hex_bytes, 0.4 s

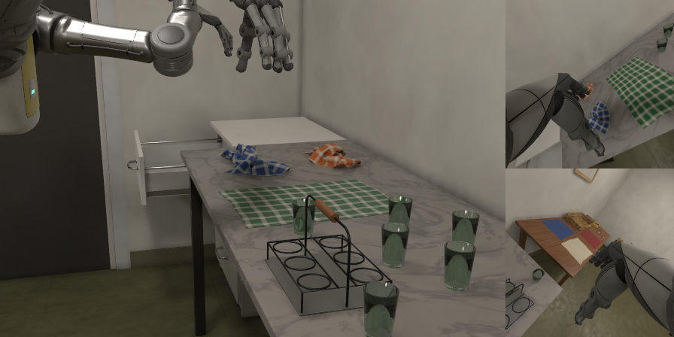R 15 73 888, 5 99 -9, 46 -10 -88, 104, tips 9 -10 133, 25 112 135, 7 113 135, -11 113 131. L -133 106 1698, 0 100 0, -96 0 -26, 104, tips 9 10 133, 25 -112 135, 6 -113 135, -11 -113 131. Base. Camera 1319, 0 26 96, 100 0 0

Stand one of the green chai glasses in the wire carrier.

8008018008008008000008008008008008008008008008008008008008008008008008008000008008008008008008008008008008008008008F22E4808
